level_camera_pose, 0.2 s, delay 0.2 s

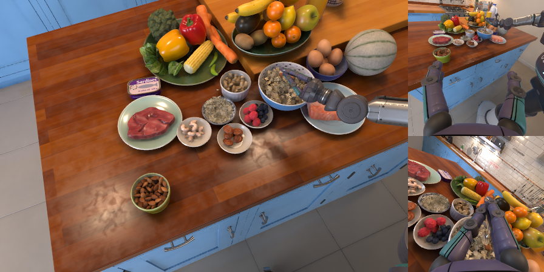R 177 548 474, -77 11 63, 46 -60 66, 0, tips 0 11 96, 8 17 104, -8 17 104. L -49 478 -92, 25 30 92, 97 -5 -25, 83, tips 0 50 96, 8 -49 97, -8 -49 97. Camera 721, -4 87 50, 100 4 0
R544637368423511563546440566000t500500500i500500500m500500500 L488619227525530592597495475083t500500500i500500500m500500500

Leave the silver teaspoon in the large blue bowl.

R545642369423517561525420554000t501531466i499461484m499462484
